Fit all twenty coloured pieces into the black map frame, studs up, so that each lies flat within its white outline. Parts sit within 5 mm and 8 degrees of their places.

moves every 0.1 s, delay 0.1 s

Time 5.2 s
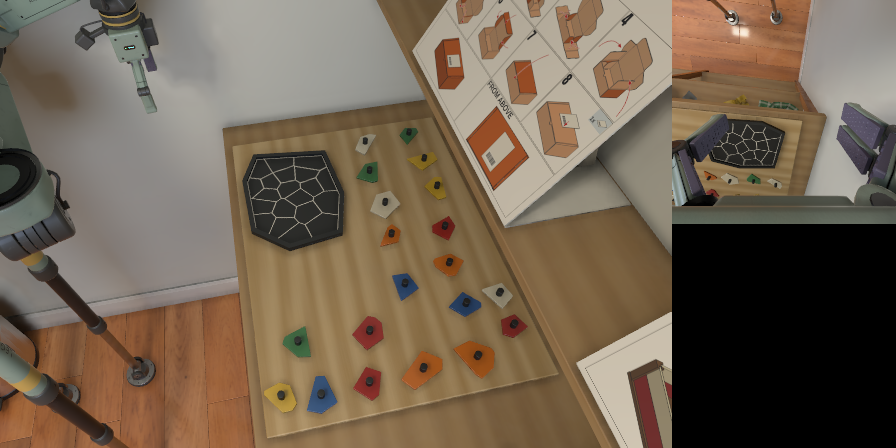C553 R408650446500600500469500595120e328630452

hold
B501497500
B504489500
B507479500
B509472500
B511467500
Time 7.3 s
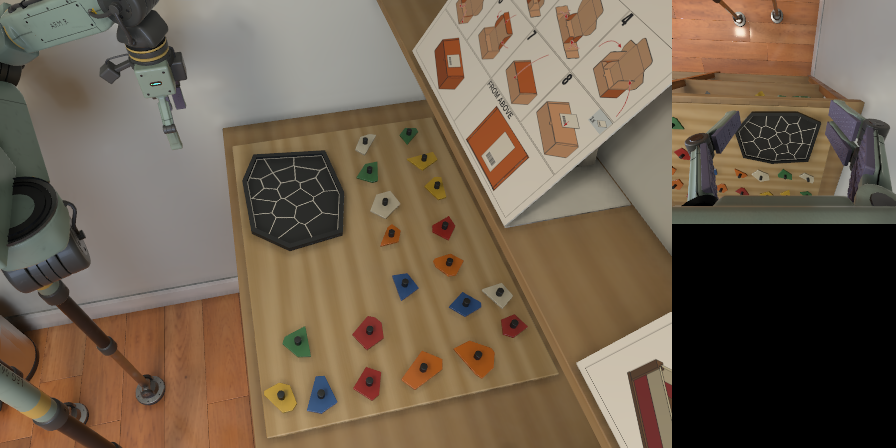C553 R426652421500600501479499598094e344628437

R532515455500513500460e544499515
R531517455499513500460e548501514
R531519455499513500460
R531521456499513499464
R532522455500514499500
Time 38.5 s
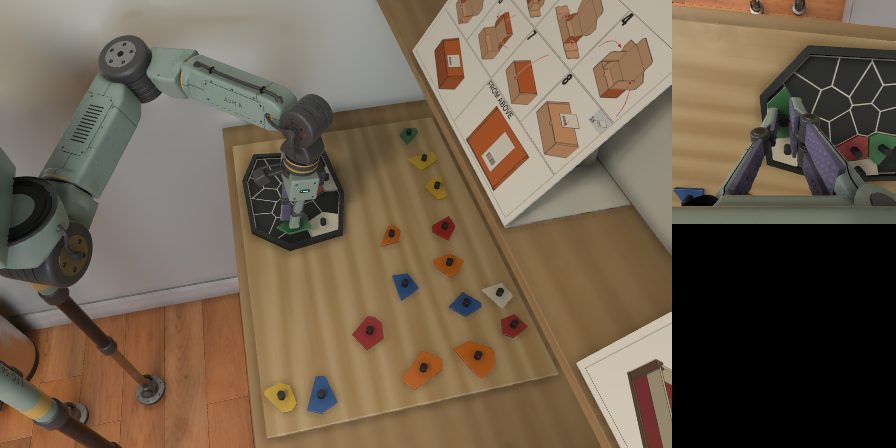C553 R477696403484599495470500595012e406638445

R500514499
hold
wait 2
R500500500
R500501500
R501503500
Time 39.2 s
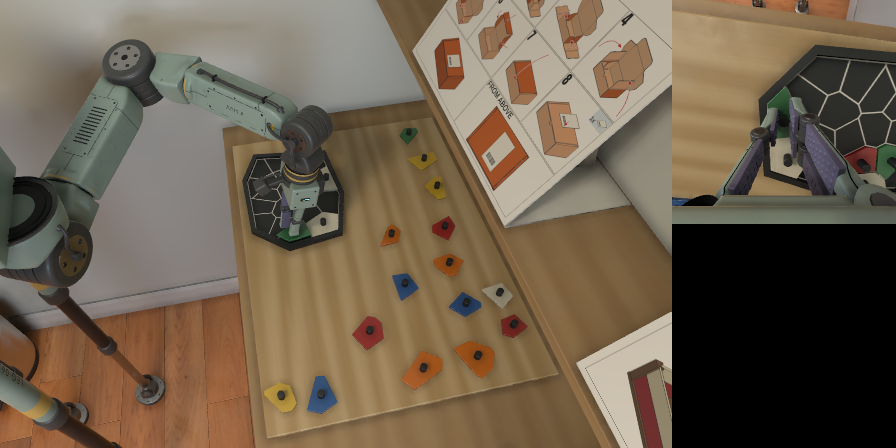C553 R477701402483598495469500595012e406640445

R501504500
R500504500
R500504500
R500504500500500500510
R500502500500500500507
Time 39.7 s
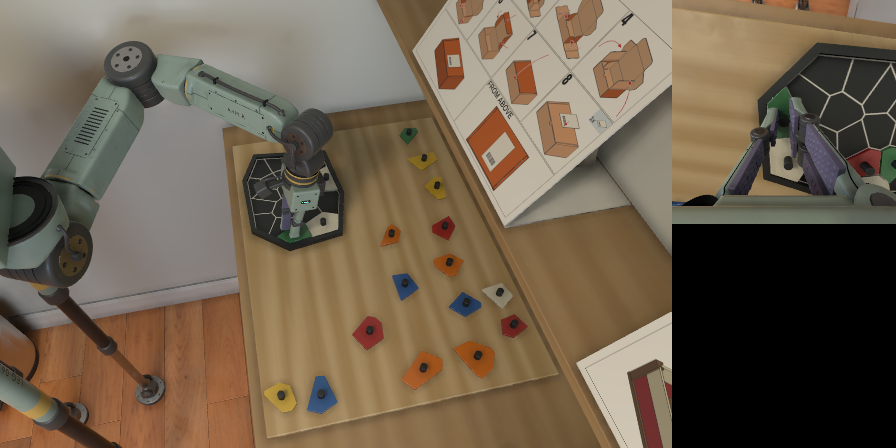C553 R477703402483598495469500595012e406641446

hold
R500500500
Re500497499
hold
hold
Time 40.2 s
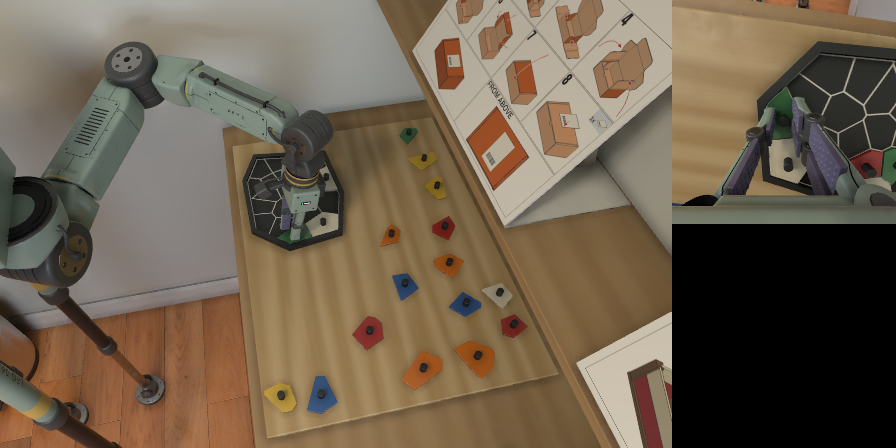C553 R477703402483598495469500595019e406641446

R502486501
R504475499
R503478487500500499500
R500489472501500499507e509489493
R499497456501500498500e516489490
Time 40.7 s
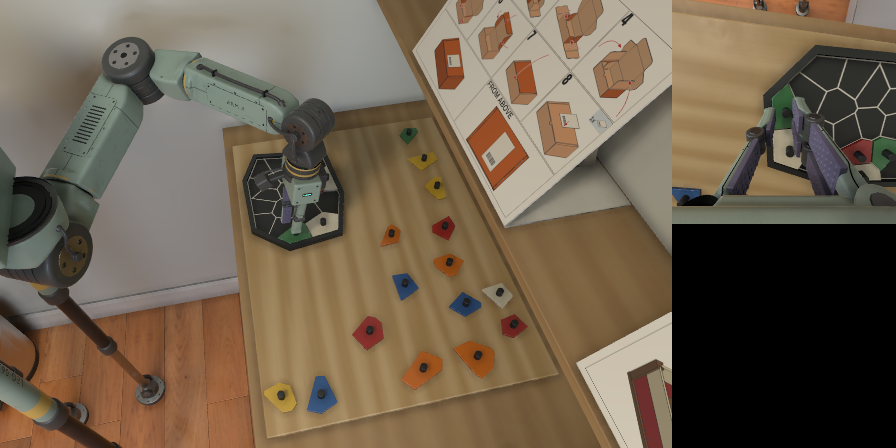C553 R478696400484599495468500595019e407638444

R499499444501500497500e522489487
R498501438501500496500e530503488
R498501439501499497500e534509487
R498501439500499497500e535502481
R498501438500500497500e536496476
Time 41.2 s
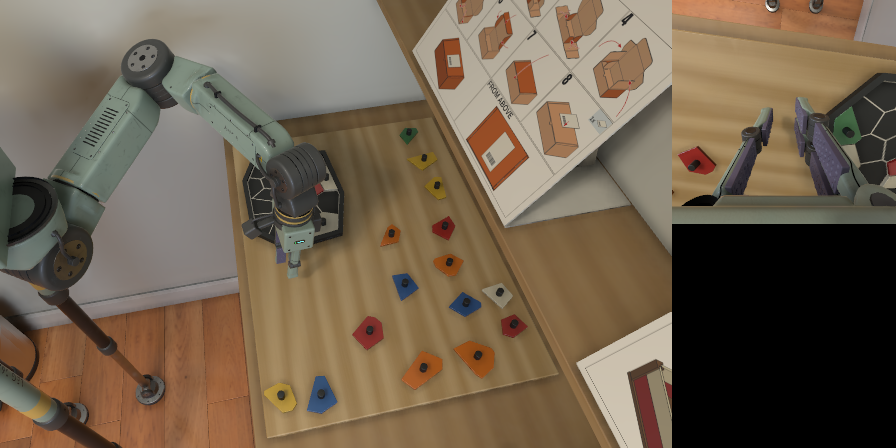C553 R477696372489599498468499595026e420636438

R497501437501500496500e542506473
R498501438501500496500
R498501439500499496500
R498500438500499496500
R498502444501500497500e536507461
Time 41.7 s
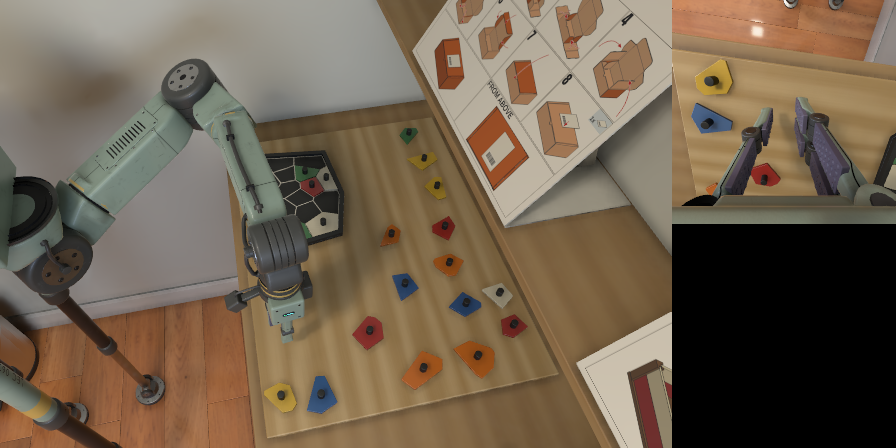C553 R476696340496600499467499595026e441636422

R499505453500500498500e531512465
R500509465500500498500
R499511478
R499507490
R500503497
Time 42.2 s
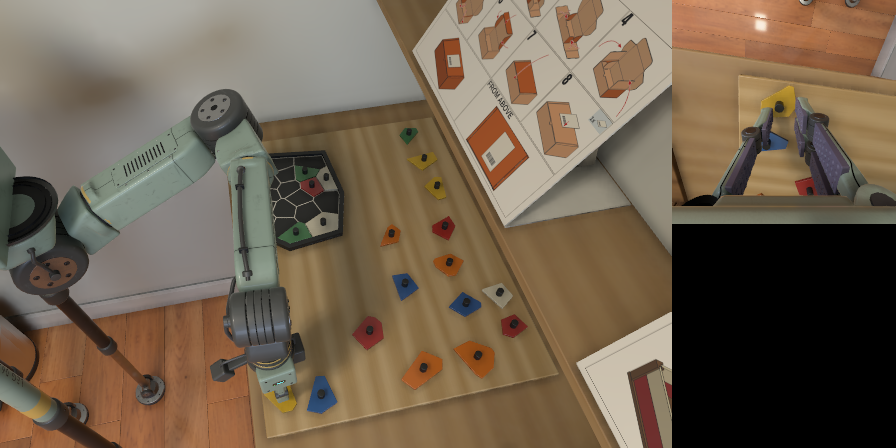C553 R475699318500600501467499594026e454638405

hold
hold
R501506500
R502511500
R501512500
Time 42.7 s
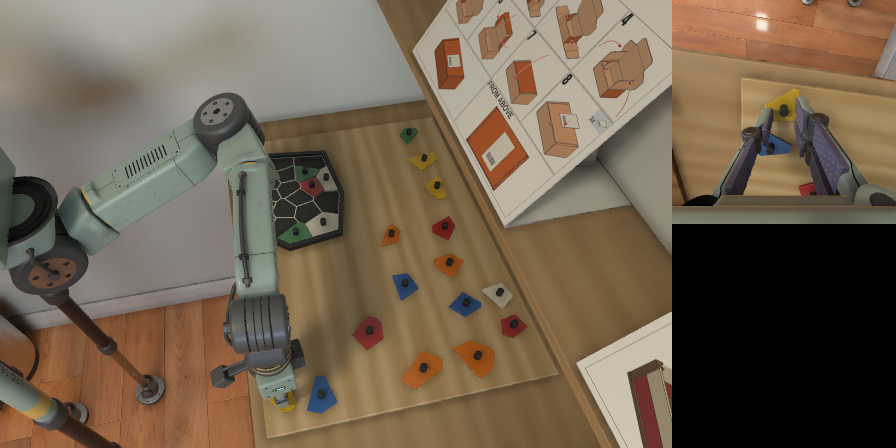C553 R475702317500600501467499594026e455639405

R500508500500500500482
R500505500
R500503500
hold
hold
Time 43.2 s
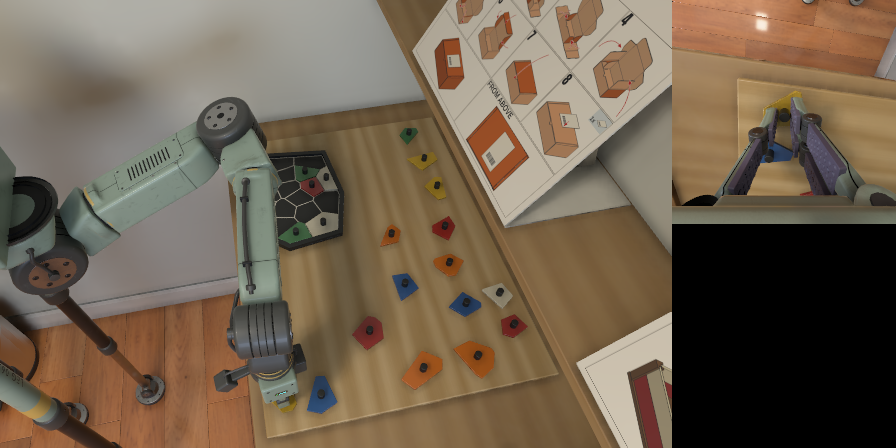C553 R476705317500600501467499594012e456641405

hold
hold
R500500500500500500497
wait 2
R500486500
R500474503500499500500
R500473515500495500500e487484512
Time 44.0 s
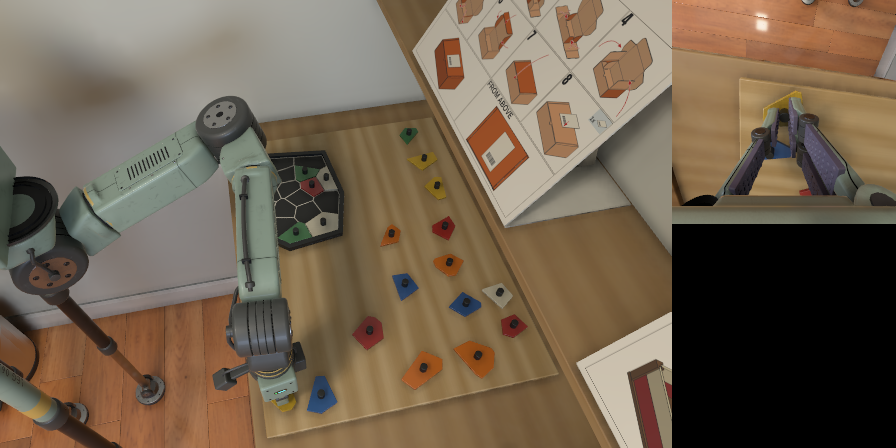C553 R476701317500600501467499594011e455641405

R499480530500489500500
R499489548500483500500
R498497558500480500500
R498500565500478500500e456500548
R497500566500477500500e452499544
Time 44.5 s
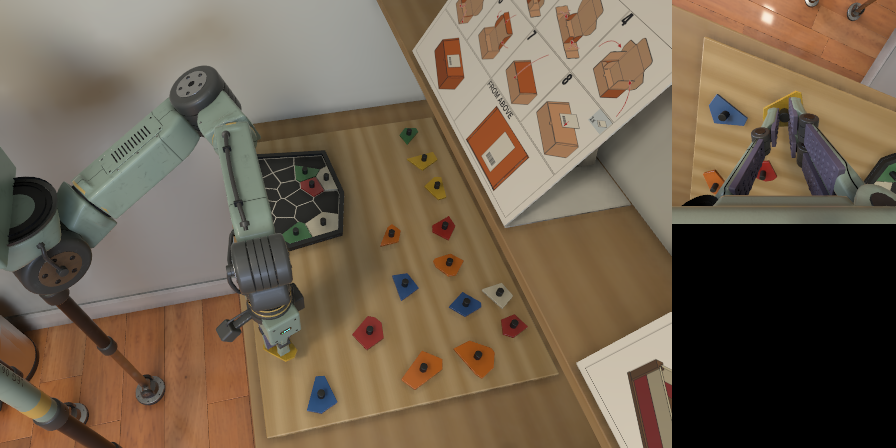C553 R475695339500600500444500583011e443636420

R497500564500477501500e452501538
R498500566501477501500e450502534
R499500564501477500500e452503528
R498500566501477500500e451503524
R498500564500478500500e454503519
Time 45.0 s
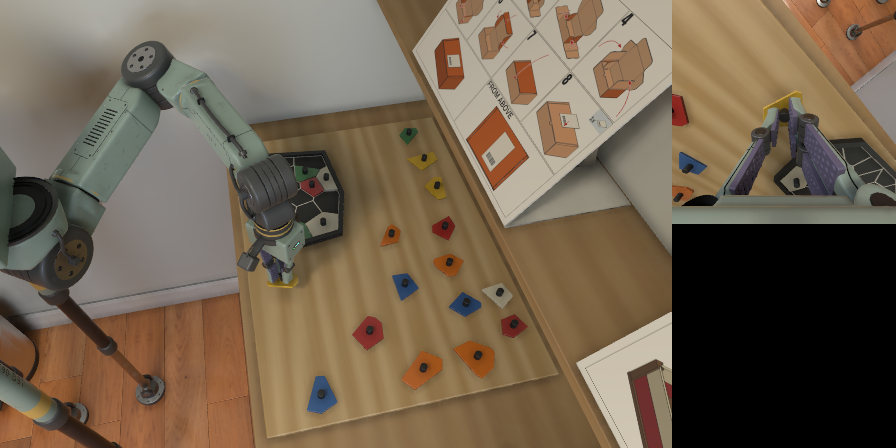C553 R474695373500600500415500553011e417637440

R498500566500477501500e455502516
R498500566501477501500
R498500565501477500500
R498500564501477500500
R498499565501477500500e471501504
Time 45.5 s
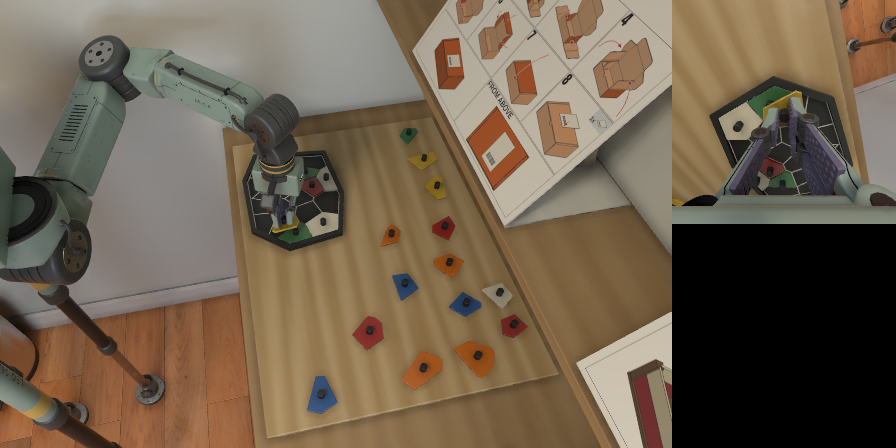C553 R473695407500600499401500514011e395640448

R498499558501480500500e478497501
R499500551501482500500
R499503538501487500500
R499507526501491500500
R500514513
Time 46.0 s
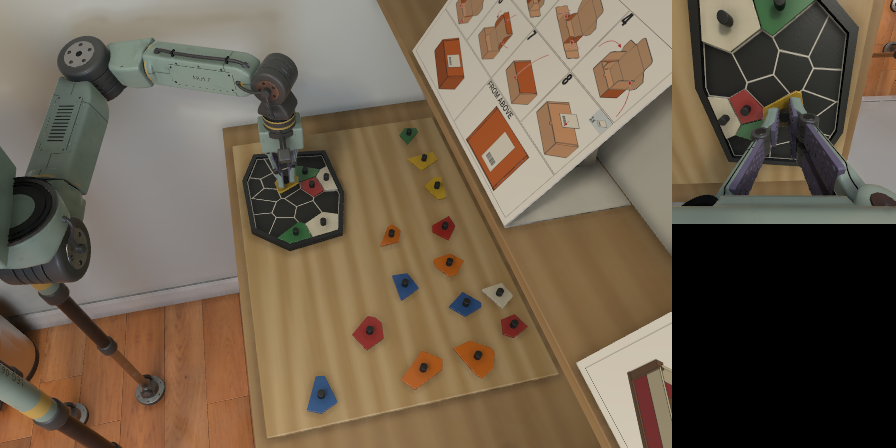C553 R472695433499600500402499483011e384641450

R500518505500498500500
R500514500
hold
hold
hold
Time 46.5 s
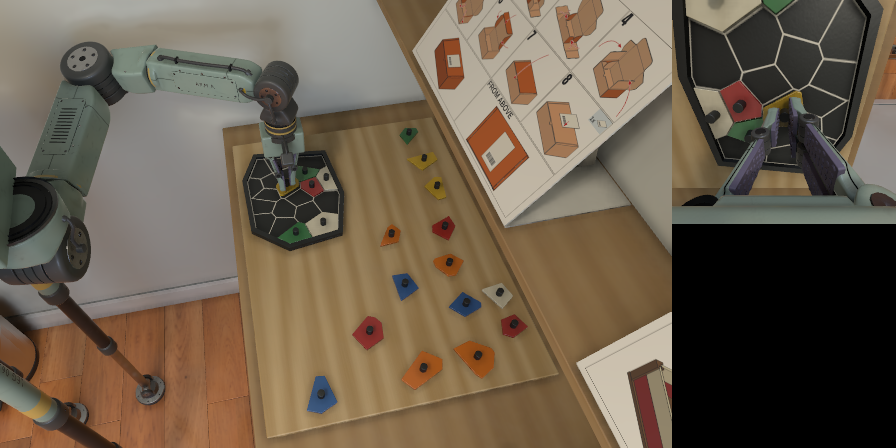C553 R472701435499600500402499479011e383644451

R501500501
R502502501
R502504501
R501504500
R500504500e498499500
R499503500
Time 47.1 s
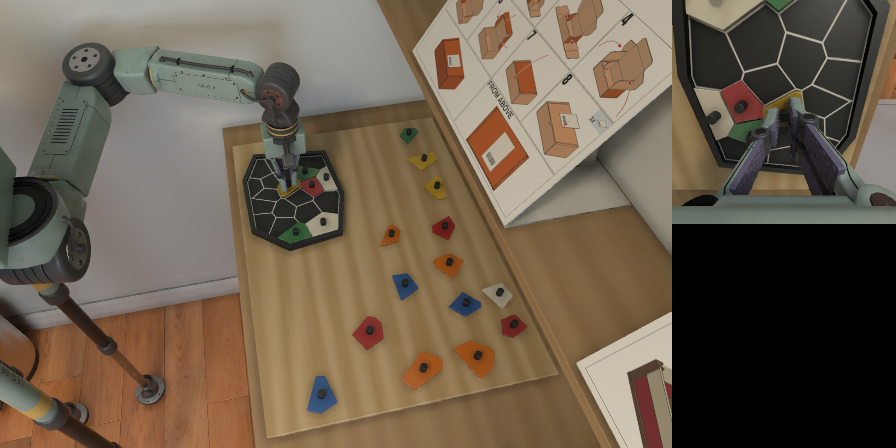C553 R472702435499600500402499480011e384645451

R499503500500500500508
hold
hold
hold
hold
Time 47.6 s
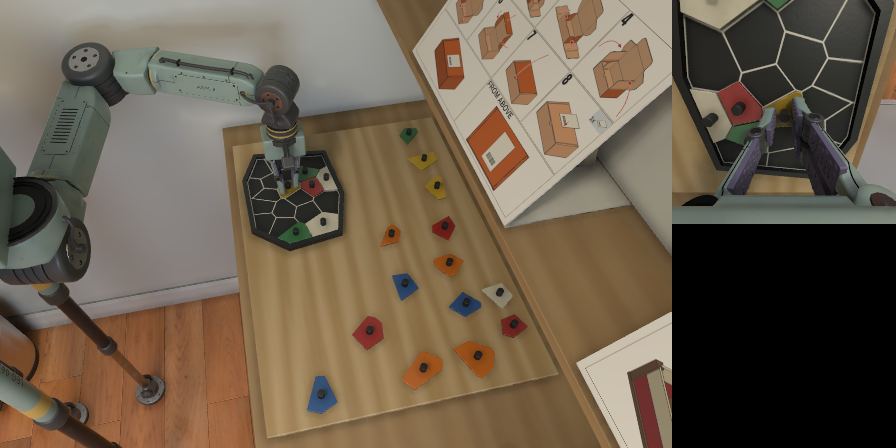C553 R472704435500600500402499480019e383645451

hold
R501486500
R503475500500499500500
R513478501500495497500
R526490501498490494507e513496498
R541498501496484491500
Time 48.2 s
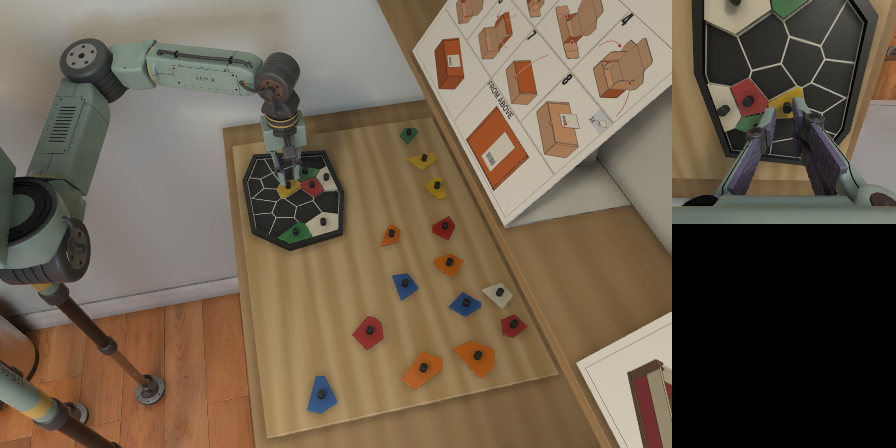C553 R474696435501600500403501477019e385642450

R551498501495480490500
R555498501494478489500
R556498502493478488500e528508497
R557498502492478488500e527509496
R557498502491478488500e528510495
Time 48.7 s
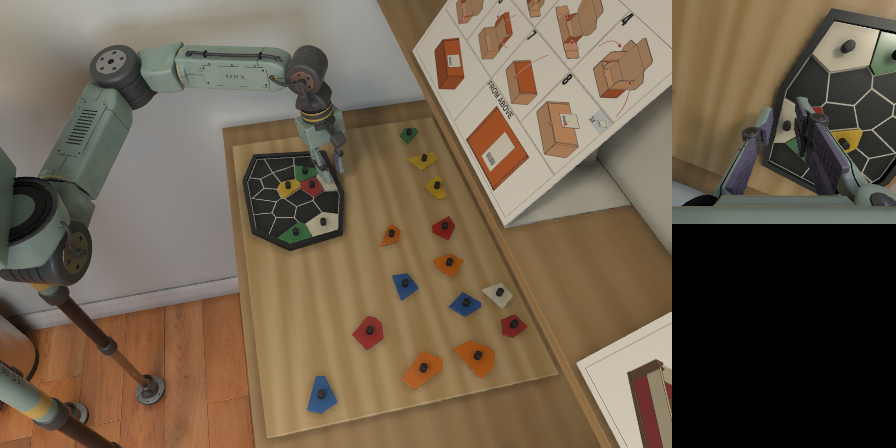C553 R500695436520598493418513444026e398645449

R559499501490478488500e529513494
R559499502489478488500e531512492
R558498501487479489500e530515491
R556499502487480489500e530516490
R553503501487482490500e528517489
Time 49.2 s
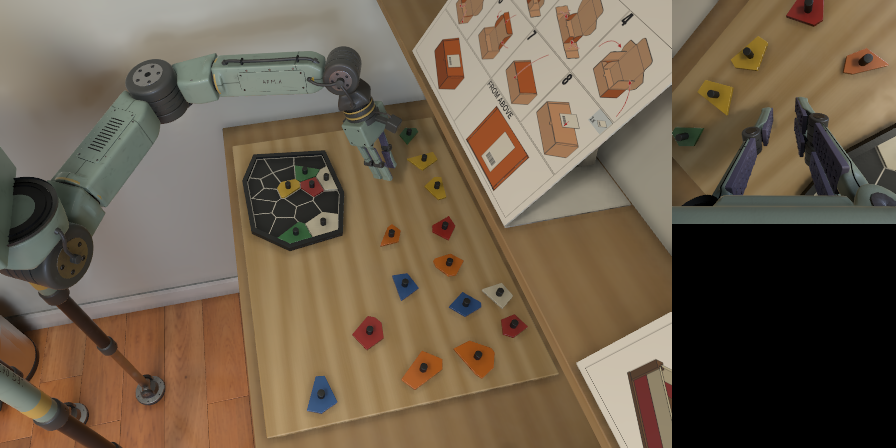C553 R529694437541590487447511416026e415651445

R547508501489484491500e525516489
R537511500492488494500
R528512499495492496500
R516508499
R505503500499499498500
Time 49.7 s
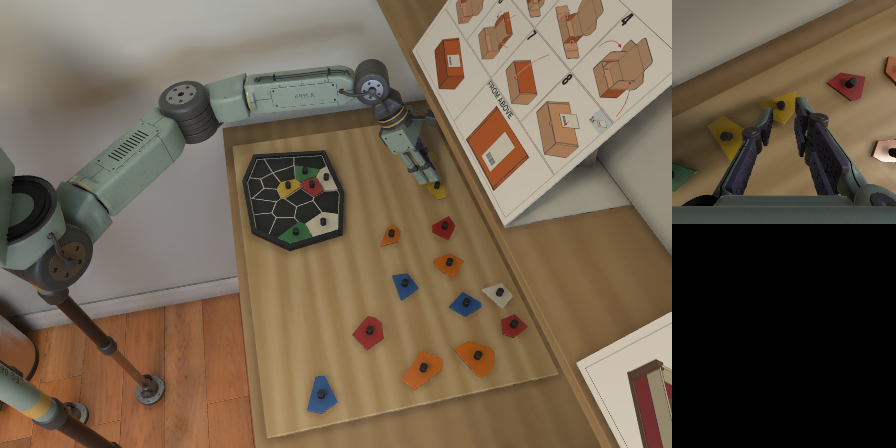C553 R551698437555582483470500405026e428659439

hold
R500500500
R501502499
R505507499
R508511499
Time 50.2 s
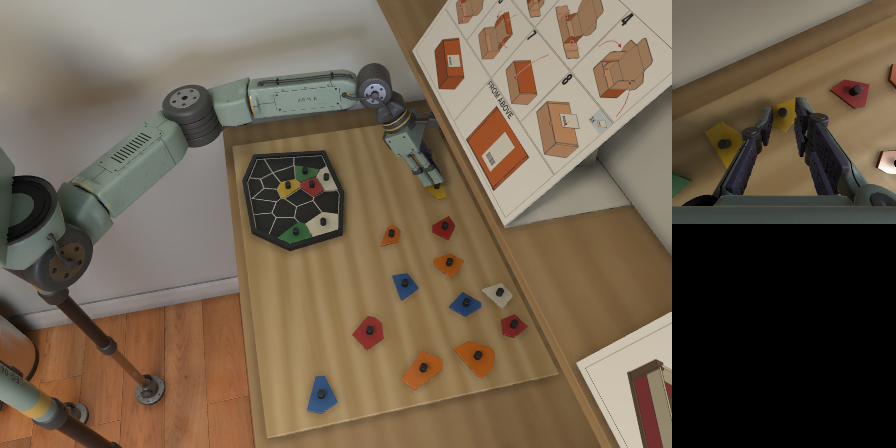C553 R553699437556581482471499404026e429660438

R509512498
R506509498500500500482
R503505499
R502502500
hold
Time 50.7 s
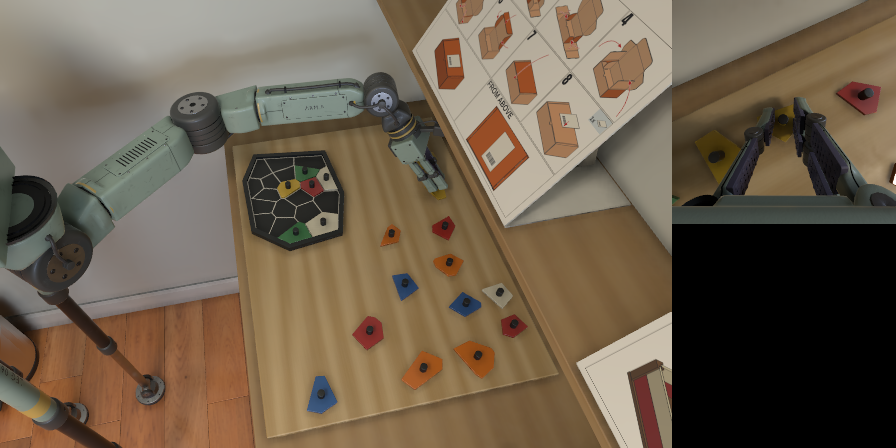C553 R556704436556581482471499404019e432662436

hold
hold
R491486502
R481474504e480484512
R472470501501504501500
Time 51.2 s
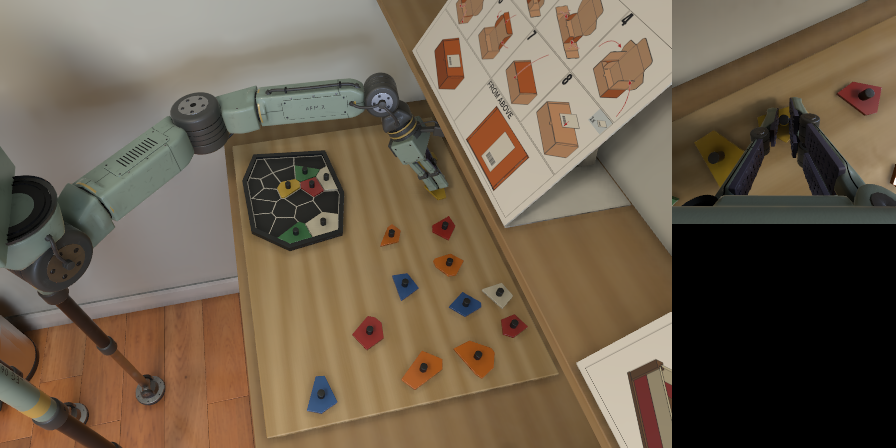C553 R555702436556581482471499404012e431662437

R466479493501509502500
R457489485501513503500
R446495481501516503500e460499519
R440498479501518503500e457501518
R440499479500519503500e458504515
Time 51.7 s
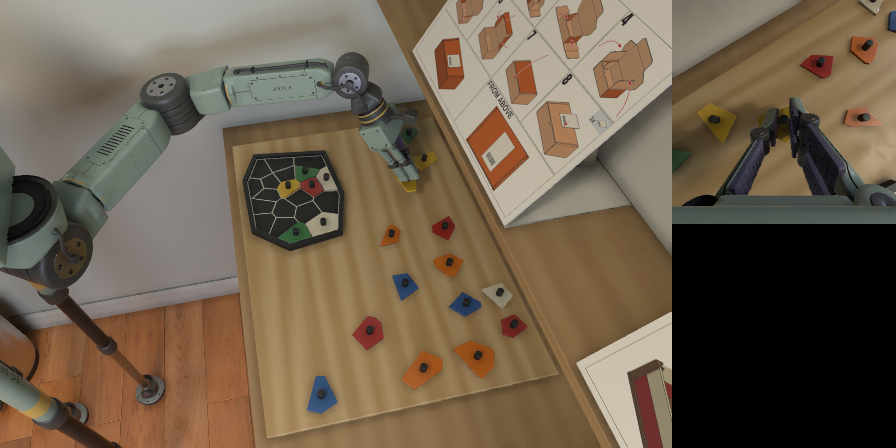C553 R535693432551583476456501410012e415657446

R441500479499519502500e461506512
R440500479499519502500
R440500479499519501500
R441499479498519501500
R441501479498519500500e462513504
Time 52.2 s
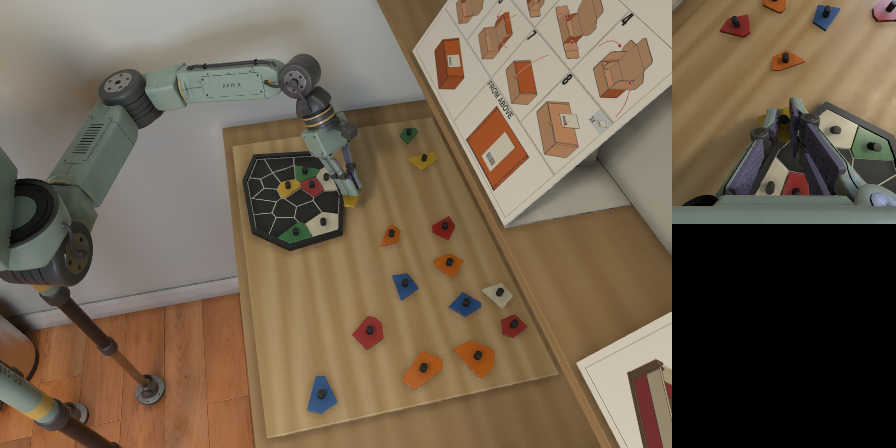C553 R504693421539584462430501429012e392661452

R442501479497519500500e462513502
R446500481497517499500e465514500
R453502484497515499500e472516498
R464504488498512499500e477513498
R476507491498508500500e487512498
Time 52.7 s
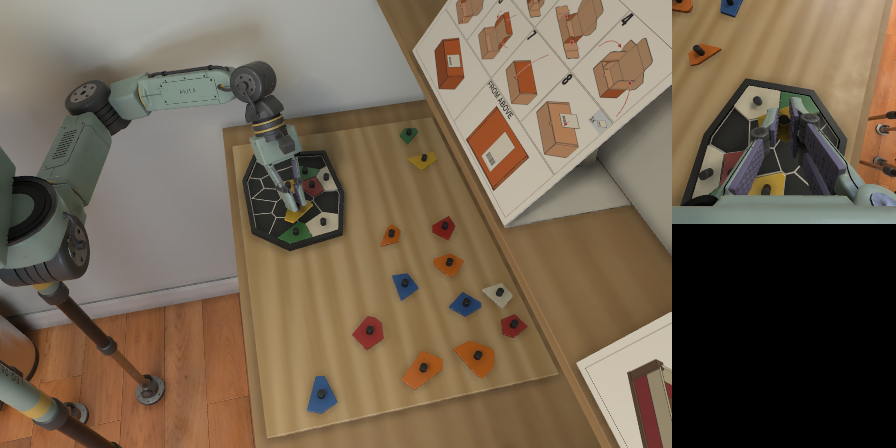C553 R476693411528582450412500452012e373668453

R487515495499505500500e491512499
R496517498e495510499
R498514499e497509499
R500504500
hold
